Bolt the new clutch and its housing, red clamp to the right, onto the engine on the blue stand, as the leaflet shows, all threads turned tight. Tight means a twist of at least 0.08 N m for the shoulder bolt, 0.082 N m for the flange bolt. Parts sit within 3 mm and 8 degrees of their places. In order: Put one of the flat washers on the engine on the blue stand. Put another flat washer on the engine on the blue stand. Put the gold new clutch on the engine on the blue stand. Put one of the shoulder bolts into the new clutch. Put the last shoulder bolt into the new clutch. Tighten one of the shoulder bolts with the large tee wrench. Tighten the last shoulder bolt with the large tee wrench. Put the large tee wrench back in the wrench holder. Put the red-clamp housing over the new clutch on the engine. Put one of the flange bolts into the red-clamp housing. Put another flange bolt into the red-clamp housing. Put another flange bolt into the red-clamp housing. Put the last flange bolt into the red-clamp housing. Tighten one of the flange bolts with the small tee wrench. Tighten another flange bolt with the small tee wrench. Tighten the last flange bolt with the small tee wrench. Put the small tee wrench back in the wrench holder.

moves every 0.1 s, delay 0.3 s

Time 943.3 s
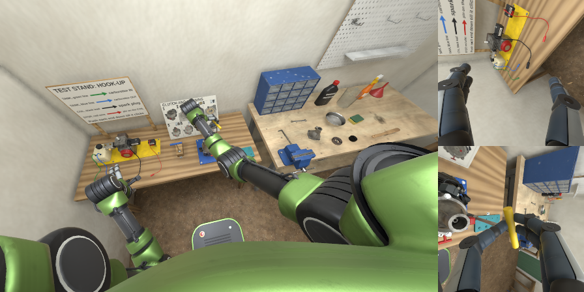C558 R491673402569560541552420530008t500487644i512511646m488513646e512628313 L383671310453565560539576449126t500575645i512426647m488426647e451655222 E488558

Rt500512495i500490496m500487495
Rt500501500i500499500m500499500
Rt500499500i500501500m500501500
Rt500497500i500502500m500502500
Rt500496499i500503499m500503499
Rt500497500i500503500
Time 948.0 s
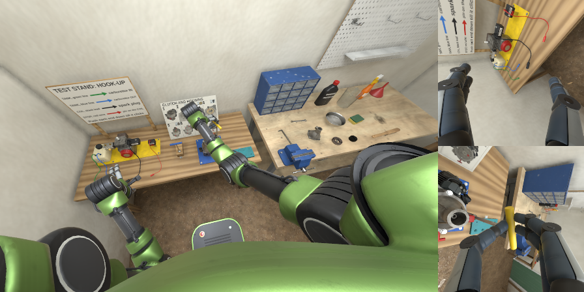C558 R491673401563559551545419537008t500488644i512512646m488512646e514633308 L383671310453565560539576449126t500575645i512426647m488426647e451655222 E488558

R501499500500507501500
R501499501499509500500
R501499501499510500500
R501499501500510500500
R501499500500510500500
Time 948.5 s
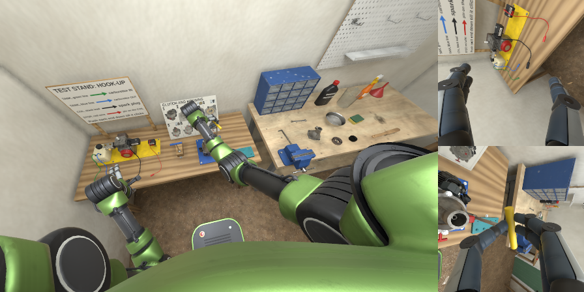C558 R491673401566559546548419534008t500488644i512512646m488512646e513631310 L383671310453565560539576449126t500575645i512426647m488426647e451655222 E488558

R502499500500510500500
R502499500500510500500
R502500501501509500500
R501500501501507500500i500481491m500476488
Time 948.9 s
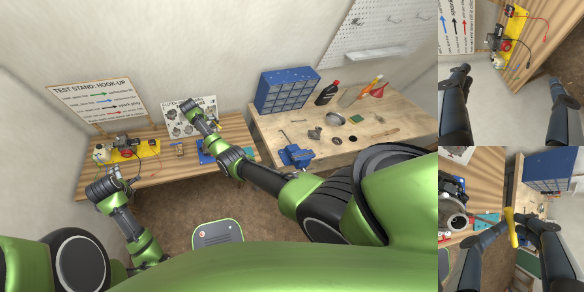C558 R491673401571559539551419530008t500488644i512511646m488513647e511627313 L383671310453565560539576449126t500575645i512426647m488426647e451655222 E488558

hold
hold
R502499499500501500500
hold
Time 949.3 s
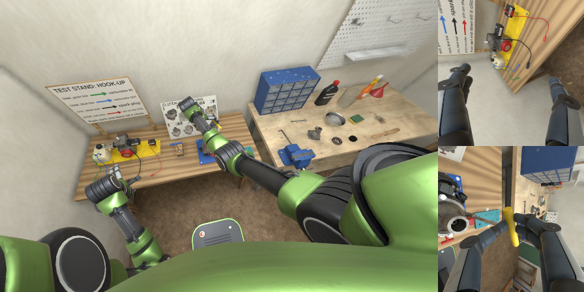C558 R492673402574558533553419525008t500488644i512511645m488513647e509623316 L383671310453565560539576449126t500575645i512426647m488426647e451655222 E488558

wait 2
Rt500513494i500490496m500487495
Rt500501500i500499500m500499500
Rt500499500i500501500m500501500
R501500499t500498500i500503500m500502500
Rt500497499i500503499m500503499
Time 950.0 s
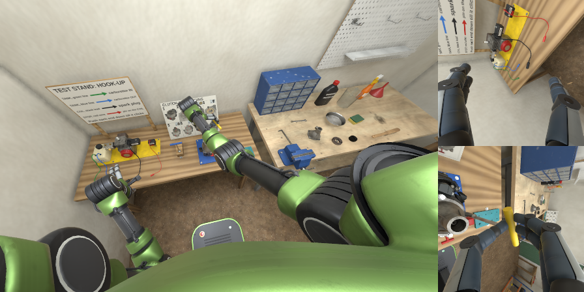C558 R492673402575558532553419525008t500487644i512511646m488513647e509622317 L383671310453565560539576449126t500575645i512426647m488426647e451655222 E488558

Rt500495500i500505500m500505499
Rt500495500
Rt500497501i500504501m500503500
Rt500498501m500501500
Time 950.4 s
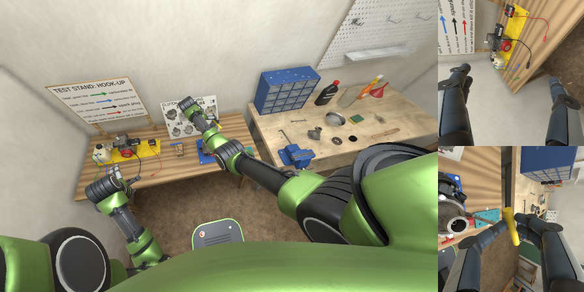C558 R492673402575558532553419524014t500485645i512514646m488516647e509622317 L383671310453565560539576449126t500575645i512426647m488426647e451655222 E488558

hold
hold
R501499499500499501500
R501499499500498501500
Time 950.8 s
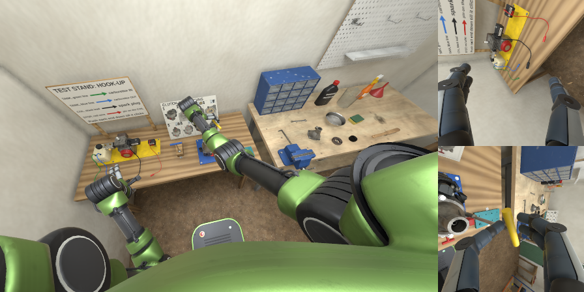C558 R492673402575558532553419524022t500480645i512518646m488520647e509622317 L383671310453565560539576449126t500575645i512426647m488426647e451655222 E488558

R501499498500495501500
R502498498500493501500
R502499497500491501500
R501498497500490501500
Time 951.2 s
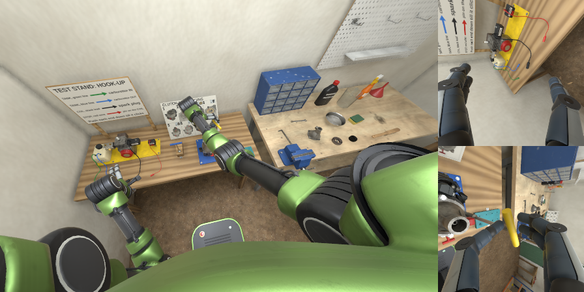C558 R492673402574559533553419525023t500479645i512519646m488520647e509623316 L383671310453565560539576449126t500575645i512426647m488426647e451655222 E488558

R501499497500490501500
R501499498500490501500
R501499499500492501500
R501499499500494500500
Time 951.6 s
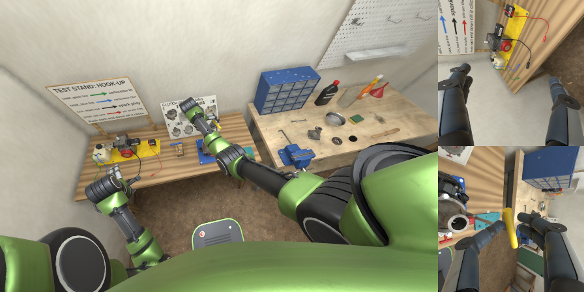C558 R492673401570560539552420530023t500479645i512519646m488520647e511627313 L383671310453565560539576449126t500575645i512426647m488426647e451655222 E488558

R501499499500496500500
hold
hold
hold
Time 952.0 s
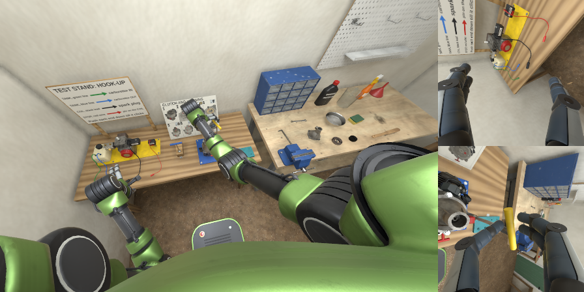C558 R491673401565561546549420535023t500479645i512519646m488520647e513630311 L383671310453565560539576449126t500575645i512426647m488426647e451655222 E488558

Rt500504500i500497500m500496500
Rt500505500i500496500m500495500
Rt500505500i500496500m500495500
Rt500505500i500496500m500495500
Rt500505500i500496500m500495500
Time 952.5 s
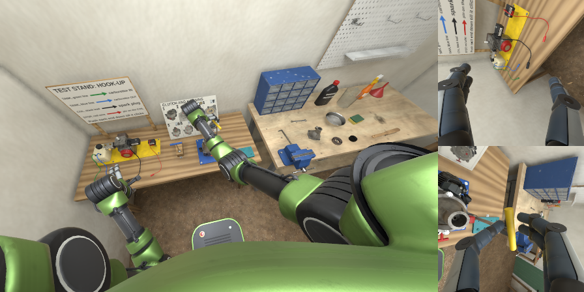C558 R491673401564560547549420536020t500481645i512518646m488518647e513631310 L383671310453565560539576449126t500575645i512426647m488426647e451655222 E488558

Rt500505500i500496500m500495500
Rt500505498i500497499m500496499
Rt500515493i500489496m500488495
Rt500524486i500481491m500480490
Rt500526484i500479490m500478489
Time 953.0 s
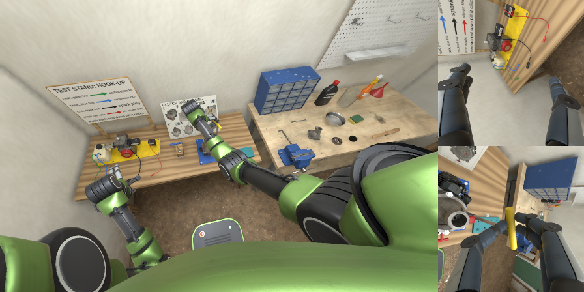C558 R491673401564560547549420536009t500487646i512513647m488513647e513631310 L383671310453565560539576449126t500575645i512426647m488426647e451655222 E488558

Rt500526485i500478490m500478489
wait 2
R501498499i500479490
R501496499
R501491499
R501487498
R501484498
R501484499
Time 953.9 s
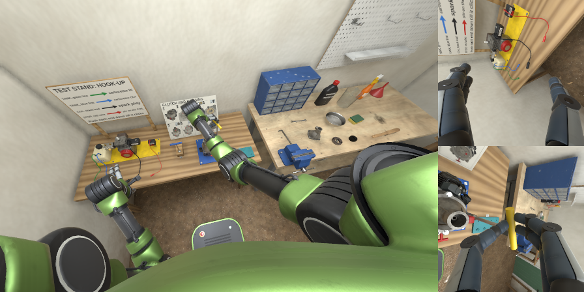C558 R491672401564560547548420536007t500488644i512513646m488513646e513631310 L383671310453565560539576449126t500575645i512426647m488426647e451655222 E488558

R501488499
R501493499
hold
hold
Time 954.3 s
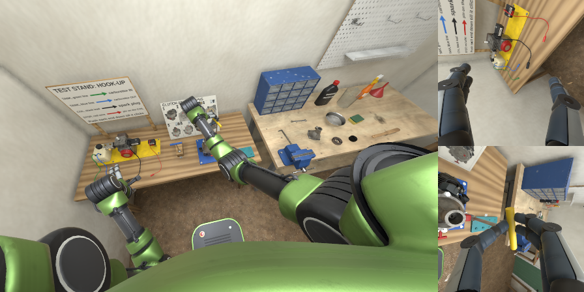C558 R491667401564560547549420536007t500488644i512513646m488513646e513631310 L383671310453565560539576449126t500575645i512426647m488426647e451655222 E488558

hold
R501493499501498500500
R501486498502496500500
R501473498503491500500
R501463497504488500500
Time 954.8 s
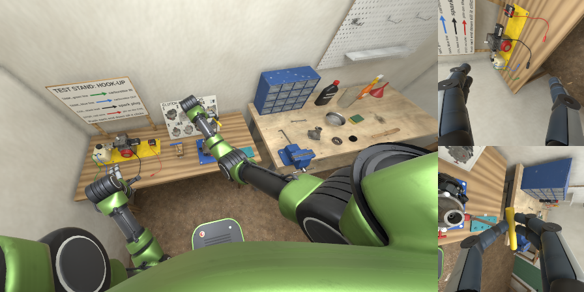C558 R491666401564560547549420536007t500488644i512513646m488513646e513630310 L383671310453565560539576449126t500575645i512426647m488426647e451655222 E488558

R499458495505485500500
R496460491506484499500
R489468485506483498500
R481478478507483497500
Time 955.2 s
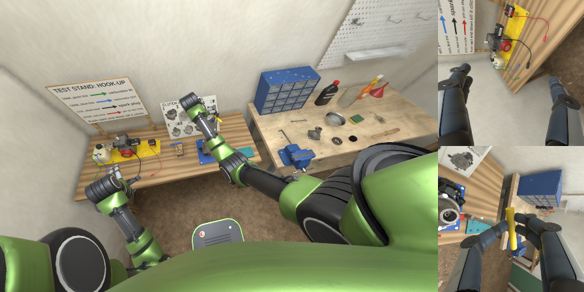C558 R491656401557558558544419538007t500488644i512513646m488513646e515633307 L383671310453565560539576449126t500575645i512426647m488426647e451655222 E488558

R473488472508484496500
R468495467508484496500
R467500465509485495500
R467504466509485495500
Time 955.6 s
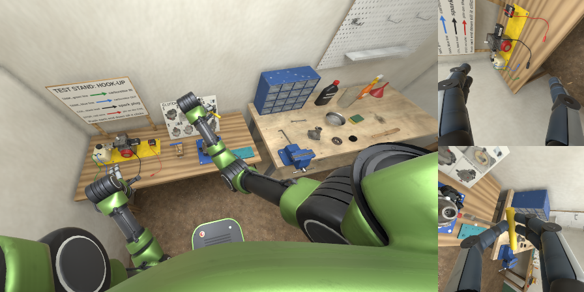C558 R486647396547553571536416540007t500488644i512513646m488513646e515637303 L383671310453565560539576449126t500575645i512426647m488426647e451655222 E488558

R470512469510485494500t500525487m500477489
R474521473510486494500
R480532477511486493500
R484539481511487493500
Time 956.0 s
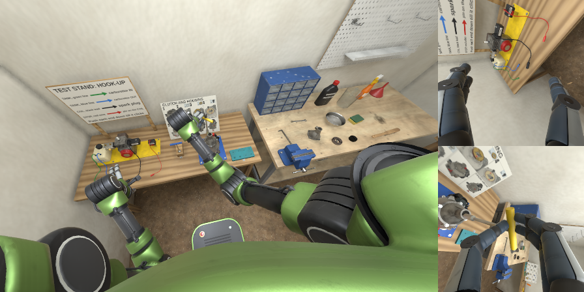C558 R473648385534541584522409536007t500488644i512513646m488513646e516644290 L383671310453565560539576449126t500575645i512426647m488426647e451655222 E488558

R487544484512488493500
R489544486511489493500
R492539490509491495500
R495532494506494496500
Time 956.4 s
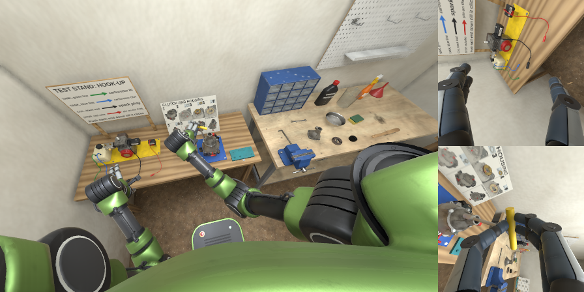C558 R467658379525529592511404527007t500488644i512513646m488512646e520648282 L383671311453565560539576449126t500575645i512426647m488426647e451655223 E488558

R498523498
R500515500
R501508500
Rt500524487i500478489
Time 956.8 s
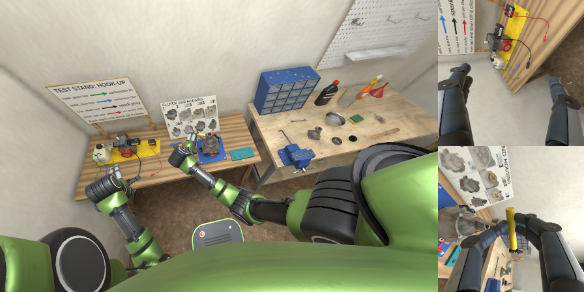C558 R464671376517518597503402518007t500488644i512513646m488512646e524651276 L383671311453565560539576449126t500575645i512426647m488426647e451655223 E488558

hold
hold
hold
R502501498501499500500
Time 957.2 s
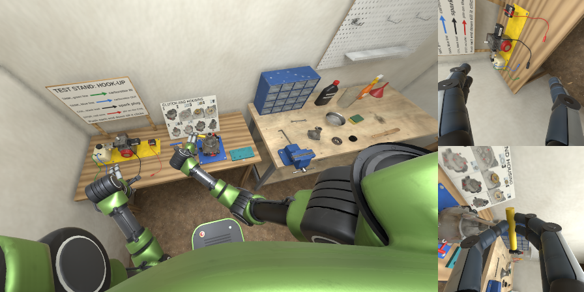C558 R463674376517518597502402518007t500488644i512513646m488512646e525651275 L383671311453565560539576449126t500575645i512426647m488426647e451655222 E488558

R502502498502499500500
R502503498
R502502498
hold
R501500500
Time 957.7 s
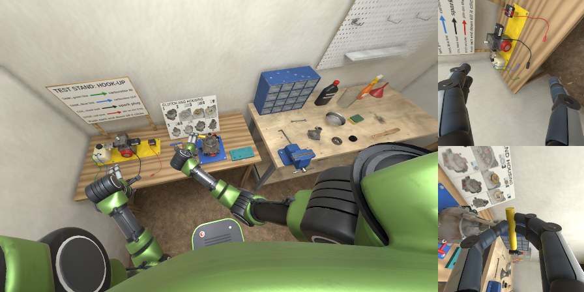C558 R464674376516517597502401517007t500488644i512513646m488512646e525651275 L383671311453565560539576449126t500575645i512426647m488426647e451655223 E488558

R501499501
R501498502
R502498503
R503497504
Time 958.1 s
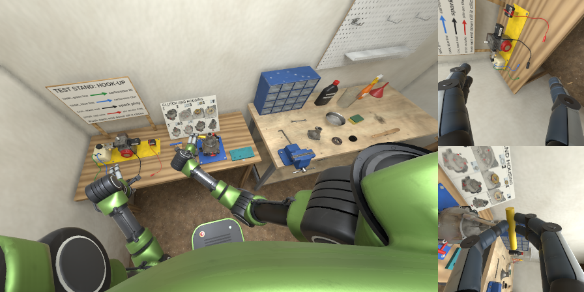C558 R464675376516516597502401516007t500488644i512513646m488512646e526651275 L383671311453565560539576449126t500575645i512426647m488426647e451655223 E488558

hold
R502498502
R502499500500497499500
R502500500500496498500
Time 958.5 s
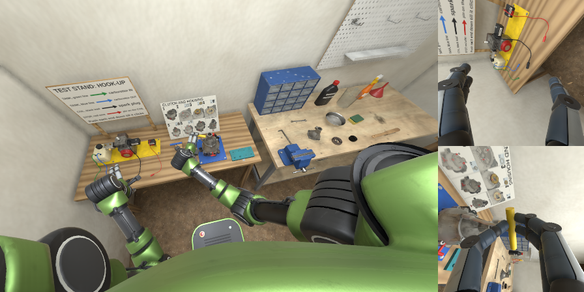C558 R464674378516516597502401516007t500488644i512513646m488512646e525651275 L383671311453565560539576449126t500575645i512426647m488426647e451655223 E488558

R500499500501501500500
R498498503500507503500
R500495509495504503500
R504493516489498501500
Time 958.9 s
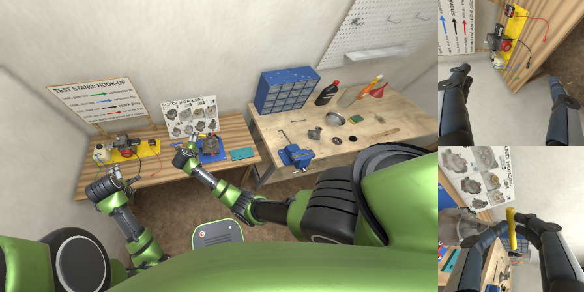C558 R464675378514517598500401517007t500488644i512513646m488512646e526651275 L383671311453565560539576449126t500575645i512426647m488426647e451655223 E488558

R506491522484498502500
R506490526482501504500
R505490526482502504500
R505492525482499503500t500523488i500477489m500476488
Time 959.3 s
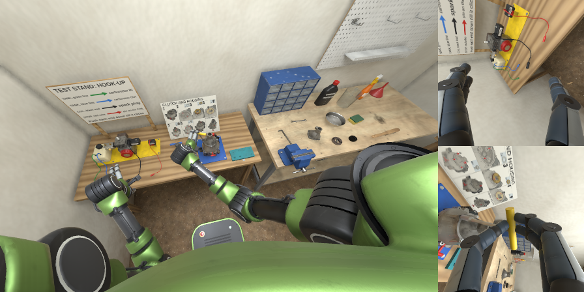C558 R465674382516524596503403524007t500488644i512513646m488513647e524650278 L383671311453565560539576449126t500575645i512426647m488426647e451655223 E488558

R504494522483498502500
R504496519485498502500
R504498511489499502500
R503499503
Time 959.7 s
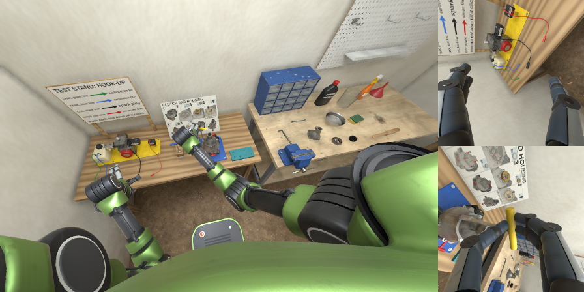C558 R466671391515547587507412546007t500488644i512513646m488513647e518645290 L383671310453565560539576449126t500575645i512426647m488426647e451655222 E488558

hold
R501499497
hold
hold
